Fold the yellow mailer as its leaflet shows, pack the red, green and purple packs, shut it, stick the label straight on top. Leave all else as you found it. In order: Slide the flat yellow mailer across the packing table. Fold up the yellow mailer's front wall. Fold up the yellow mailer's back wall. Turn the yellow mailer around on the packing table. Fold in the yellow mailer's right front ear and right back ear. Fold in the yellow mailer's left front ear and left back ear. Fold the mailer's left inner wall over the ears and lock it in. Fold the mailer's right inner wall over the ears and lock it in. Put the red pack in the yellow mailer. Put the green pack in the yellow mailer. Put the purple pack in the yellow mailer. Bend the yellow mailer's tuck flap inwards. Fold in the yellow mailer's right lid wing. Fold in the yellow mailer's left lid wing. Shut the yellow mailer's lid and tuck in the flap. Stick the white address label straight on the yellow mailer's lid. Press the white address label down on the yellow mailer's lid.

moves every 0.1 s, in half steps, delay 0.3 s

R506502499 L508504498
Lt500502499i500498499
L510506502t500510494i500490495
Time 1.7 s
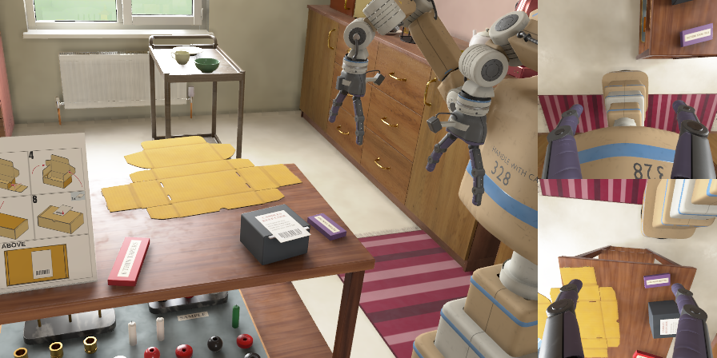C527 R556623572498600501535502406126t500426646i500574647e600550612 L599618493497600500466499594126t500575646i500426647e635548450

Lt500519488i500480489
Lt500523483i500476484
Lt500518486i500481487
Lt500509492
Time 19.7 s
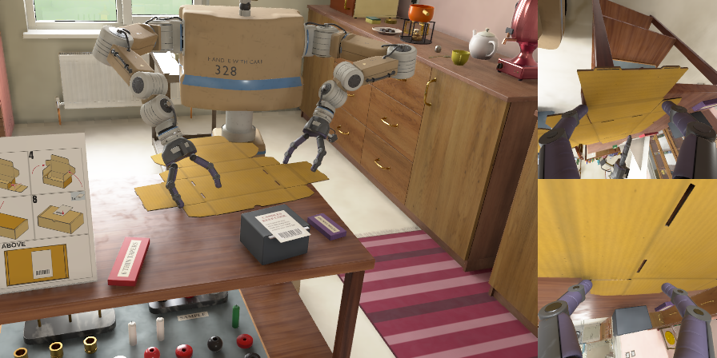C527 R467670564550580467574481565101t500441646i500558647e398594629 L536670619463578449562479424107t500559646i500434645e610602675

R560500521497488490500t500501501e527512495 L564500519504490495500i500515502
R557500523497488490500e525514496 L557498520504492495500i500506500
R546500519500492491500 L547498516504494495500i500497500
R536498513500494491500 L536496513504496498500i500493500
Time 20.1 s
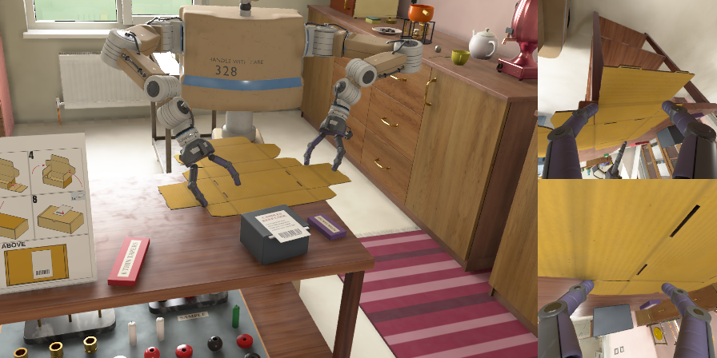C527 R480670567556577469568479571099t500443646i500558647e404595628 L551671622470581449567480428090t500559646i500451647e617600684

R522492507t500502500 L521488510502498499500i500490499
R512482501500498496500t500501500 L511478508i500491499
R504456494498502496500 L504456512
R498440492498506496500t500498500 L499440512
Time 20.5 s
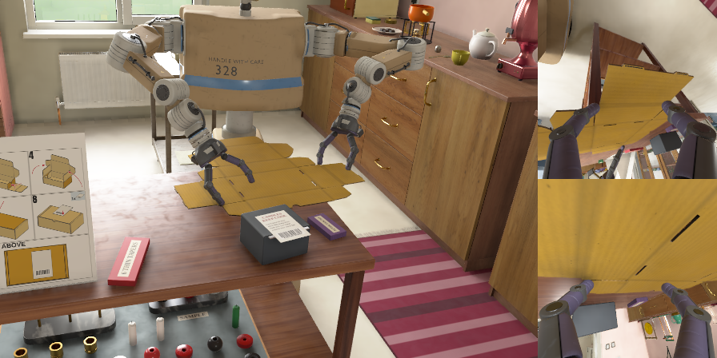C527 R489670570561574470563478574099t500442646i500558647e407597627 L560671625473583451569481430091t500559646i500451648e621599691

R497452495 L497452511
hold
hold
hold
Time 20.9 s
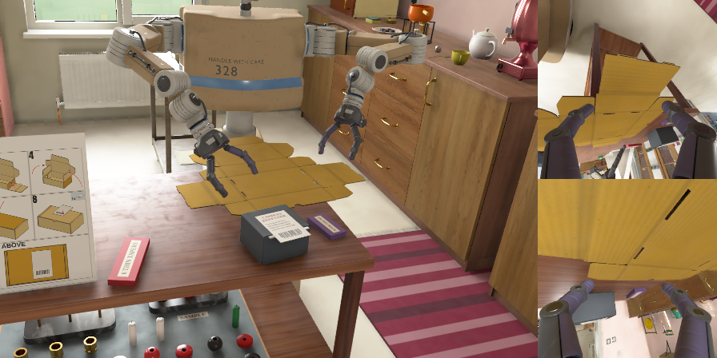C527 R490661569562572469564477573099t500443646i500558647e407594627 L561662627473582450569481430099t500558646i500443647e622596695

hold
hold
R495496503 L496496502
L494496501
hold
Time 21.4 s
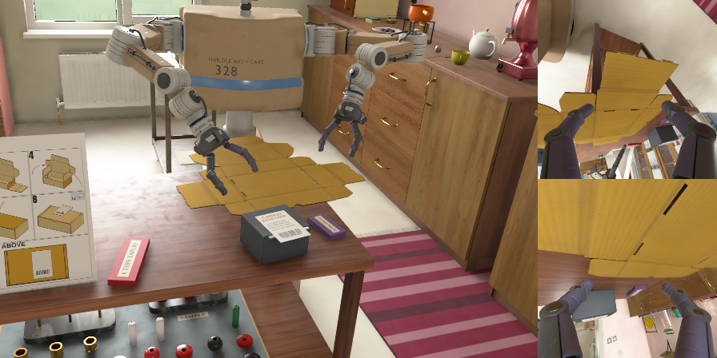C527 R490661568562572469564476573100t500442646i500558647e407593627 L561661627473583451569481430099t500558646i500443647e622595695

hold
hold
R507500519497500504500 L500490487503472514500
R517502536495500507500 L502484470503444528500
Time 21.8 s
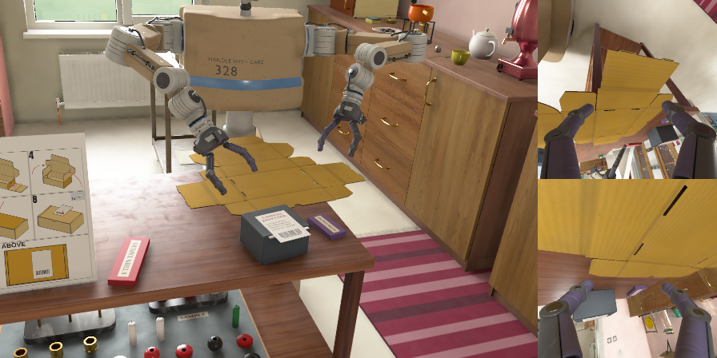C527 R490660568562572469564476573100t500442646i500558647e406593627 L561661627473583451569481430099t500558646i500442647e622595694

R522502547493498508500 L502482461503430537500
R522502547495498507500 L502482461504430538500e489498479
R524502546495498507500 L503484462506432542500e490498480
R524502546493498508500 L505484461505434545500e491496487
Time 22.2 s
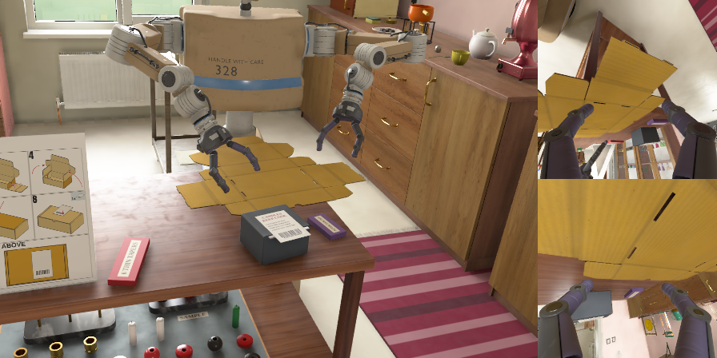C527 R492661573560573467565480574100t500442646i500558647e407592627 L561659623476580446586492450099t500559646i500442647e621595693

R523506549493498508500e522494500 L507488461505436549500
R524500546492498506500e527488500 L508484458503440550500
R522506547493498508500e531490500 L508490460504448552500
R521506545493500508500e536492500 L512490458503454555500
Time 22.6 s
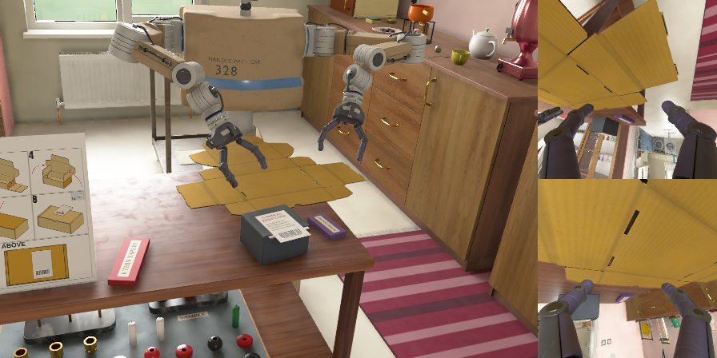C527 R497662582556575464565488575100t500442646i500558647e409590627 L563657614480576438597522496099t500559646i500442647e620594690

R521506541495500507500 L514492461501464554500
R519508537495498507500 L513494464497472551500
R515506533496498505500 L513494464494480546500
R511506530497500504500 L514496466493488544500
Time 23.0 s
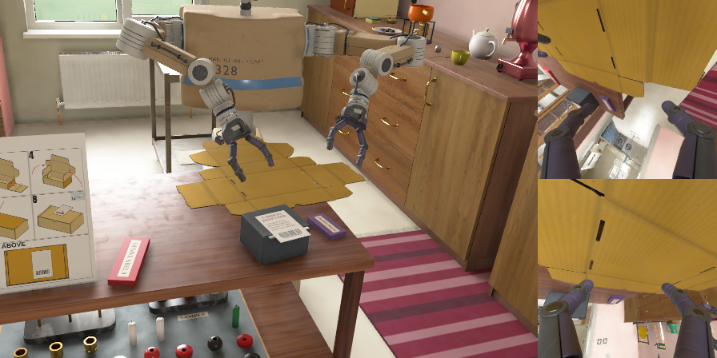C527 R502664591552576461565495576100t500442646i500558647e415587627 L565655605475570433578556530099t500559646i500442647e620597690

R507508523499500503500 L516498465492496540500
R506508517 L517502467488504538500
R502508513498500501500 L518516468480514540500
R500508509 L521534471473522543500
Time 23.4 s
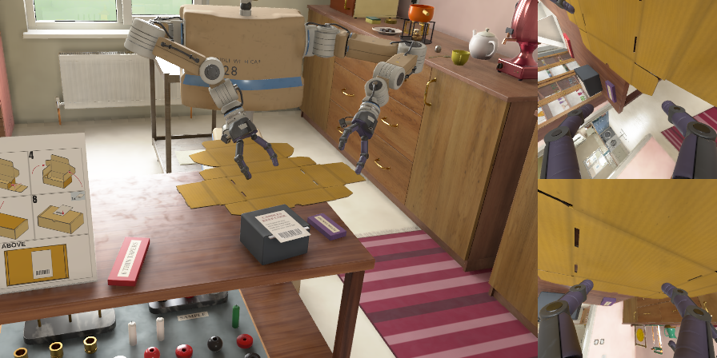C527 R506666597550577459564499577100t500442646i500558647e420587628 L567654597463558428551578536099t500559646i500442647e622603694

R499508507 L523552475466528540500
R501508506 L516556483466526533500
R500510504 L497540490477516521500
R498510505 L477518490489506510500
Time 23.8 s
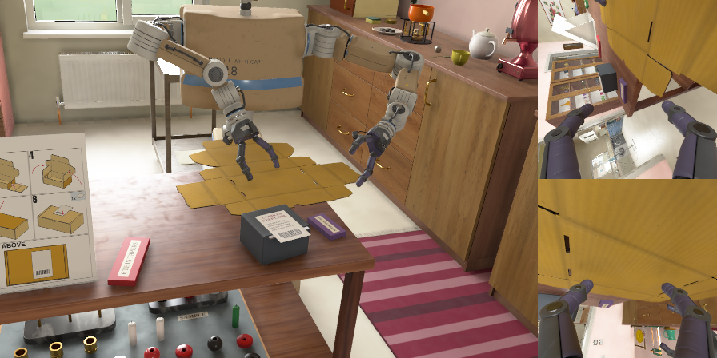C527 R506668599549577459564500577100t500442646i500558647e422588628 L572659590441534427529594520099t500559646i500442647e622612695

R496510506 L453502479496502505500
R498510505 L436500472496500502500
R499510503 L418498463
R499510503 L413498462
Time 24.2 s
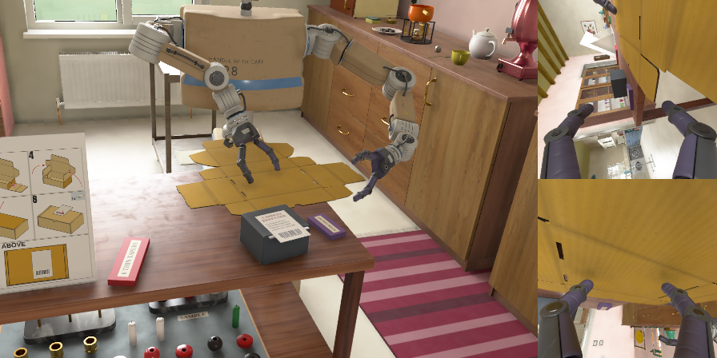C527 R507670600549577459564500577100t500442646i500558647e423590627 L570666587430516430518598504099t500559646i500442647e615625689

L440496475
L473496491
hold
Rt500501500
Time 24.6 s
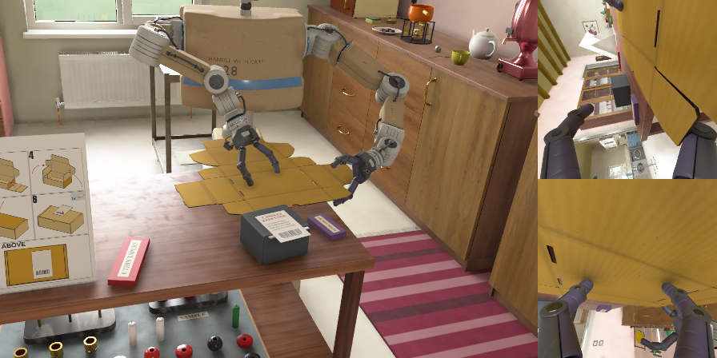C527 R507672600550576459564500577101t500441646i500558646e423592627 L555666579430514430517598503100t500559646i500442647e609629682

R499504503 L497496504499500503500
R499510503 L500488504496510506500t500499500
R499514503 L503476505494520510500
R498516501t500502500 L498464505486530503500
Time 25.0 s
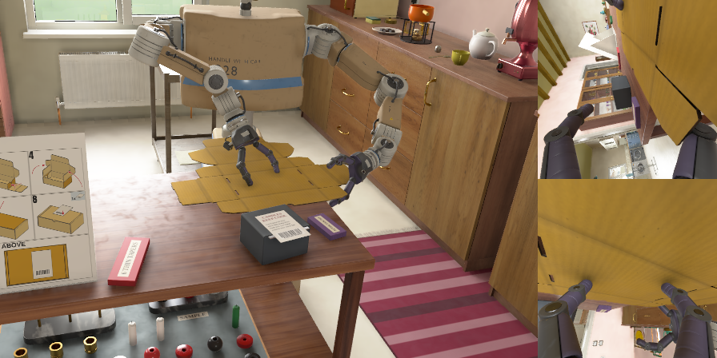C527 R507672600550576459564500577101t500440646i500558646e423592627 L554666579430514430517598503100t500559646i500442647e608629681

L490460507477534490500
L471460510470534473500
Rt500503500i500500501 L455458514468534460500
L448460522466534452500t500494502
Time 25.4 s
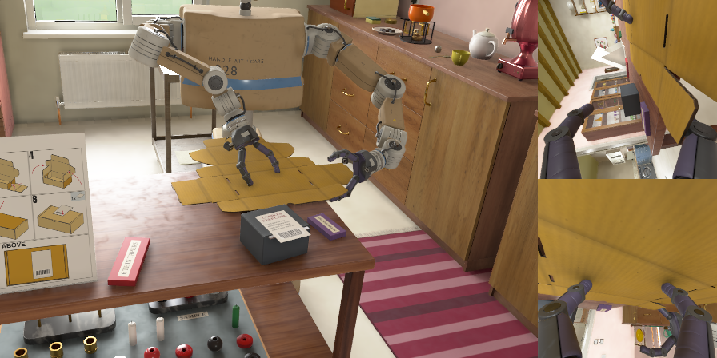C527 R507672600550576458564500576101t500440646i500558646e423592627 L553662580420508441515599493101t500560646i500442647e605629678

Rt500504501 L452466529467534449500t500490502
L461476538464532451500t500487503
L467488542457530455500t500485503e504430491
Rt500504502 L471496544451528458500t500483503
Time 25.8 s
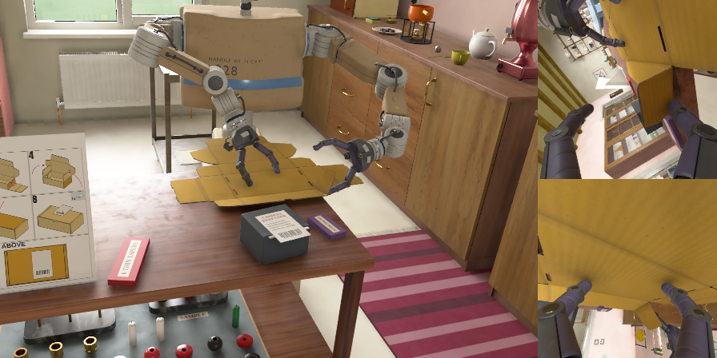C527 R507673600550576458565499576101t500440645i500558646e422592627 L546655583412521458537586466109t500568644i500442647e604619672

L475500544449526461500t500484502
Ri500501501 L483508545444526461500e514466513
Rt500504501 L489512544442530462500t500497500e515482517
L493516544445530468500t500501500e516494519
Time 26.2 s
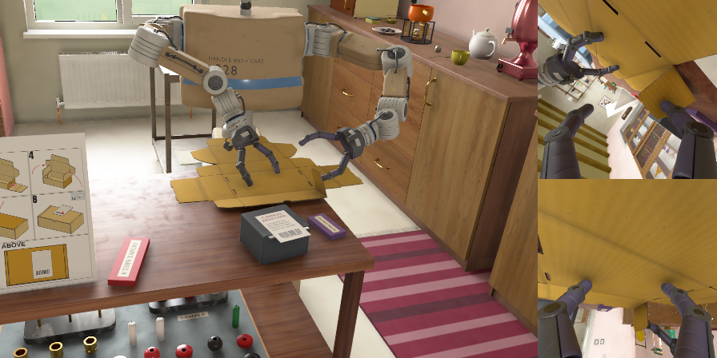C527 R507672600550576458565500576101t500441646i500558646e423592627 L540654591414537465551557436095t500554647i500442647e606604671

Rt500504501i500501501 L495516543450530472500t500503499e518502522
Re509506500 L492514542466520482500t500504499e514500518
L487512540484512490500t500505499e515508520
Ri500500501 L485508537t500504500
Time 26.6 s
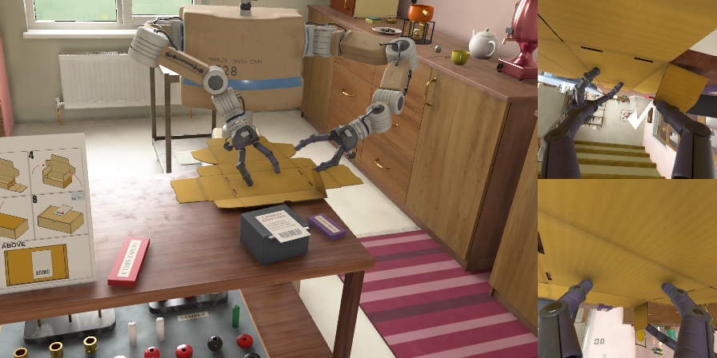C527 R507672600550576458565500576101t500441646i500558647e423592627 L539658600417544465544513411092t500551647i500442647e610599675

Rt500503500 L486508534t500504500
Rt500505500i500493501 L485510532500500500500
R496516506502498504500t500509500i500487501 L486512530
Rt500512501i500482501 L490510521
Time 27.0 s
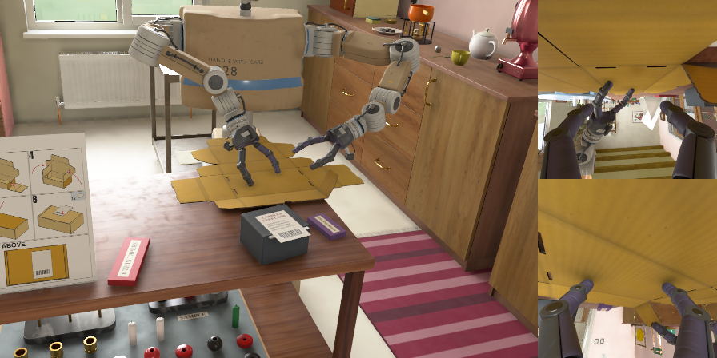C527 R507672600550576458565500576100t500442647i500559647e423592627 L537661608418545466538500407097t500557646i500442647e614600679

R496516505t500511501i500484501
Rt500507501i500488501 L497500504
Rt500504501i500492501
Rt500503501i500494501 L498496501
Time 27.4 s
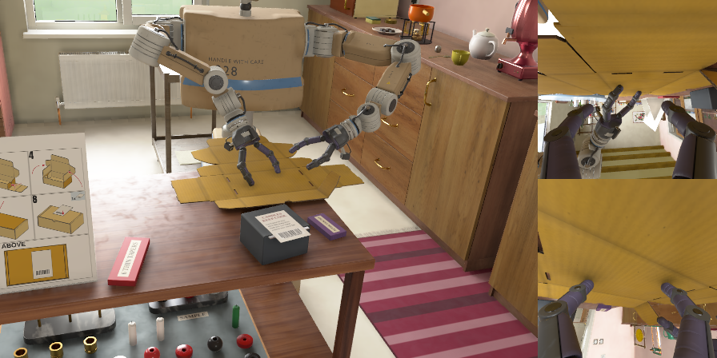C527 R507672600550576458564500577097t500443646i500557647e423592627 L535663613418545466538500408099t500558646i500442647e615601681

Rt500502500i500496500 L500494496
Rt500501500i500497500 L506484481
L511478469
Rt500500501i500498501 L514480461
Rt500499500 L514486461
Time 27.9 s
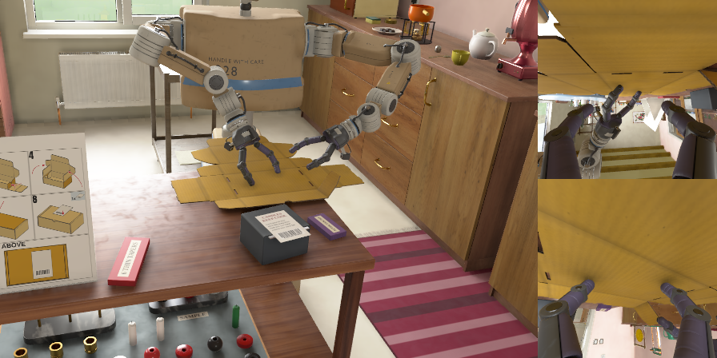C527 R508672600550576458564500577097t500444646i500557646e423592627 L535663612417545466538500407099t500558646i500442647e615601681

Ri500499501 L513492464
L511496469
L509500478
L505502484
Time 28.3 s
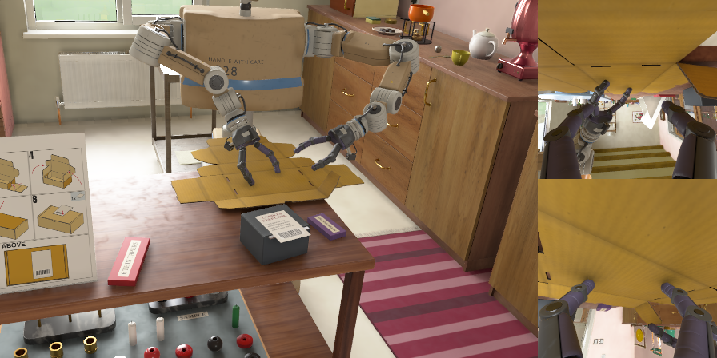C527 R508672600550576458564500577097t500444646i500557646e423592627 L538660604417545467538500407099t500558646i500442647e613600678

L504502487
L503502489
L503502492
L501502493
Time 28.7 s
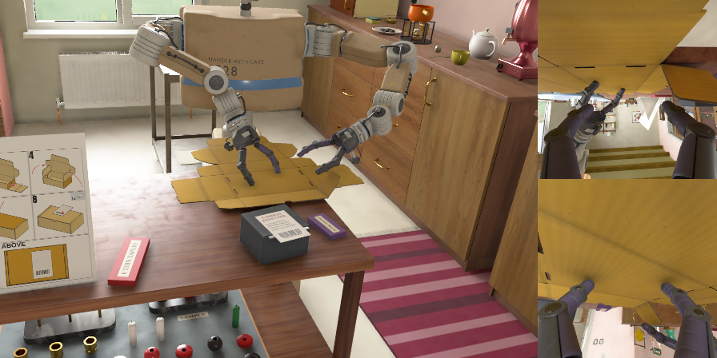C527 R508672600550576458564500577097t500444646i500557646e423592627 L540660600417545467538500407099t500558646i500442647e611601675

L501502493
L501502493
L502500495
L502500495
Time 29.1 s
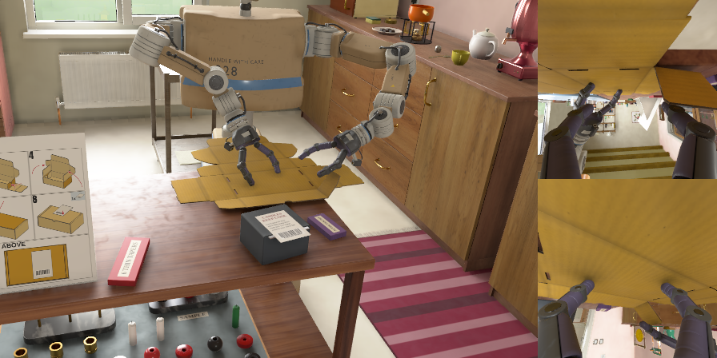C527 R508672600550576458564500577097t500444646i500557646e423592627 L541661598417545466538500407099t500558646i500442647e610602674

L501502493
L502504490
L502500490499500498500
L504490491500500496500
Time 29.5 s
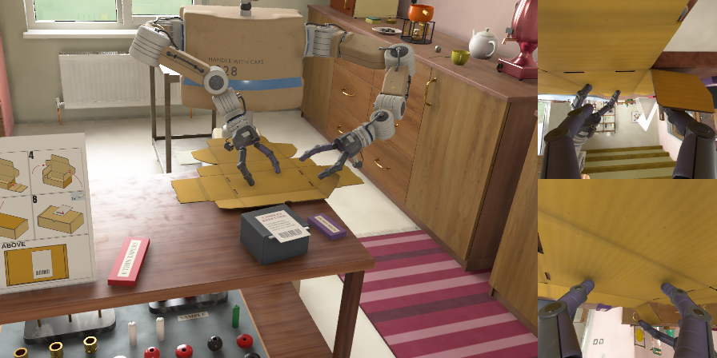C527 R508672600550576458564500577097t500444646i500557646e423592627 L542662596417545466538500407099t500558646i500442647e609603673

L505460493503500489500
L506438495506500486500
L503448496505500488500
hold
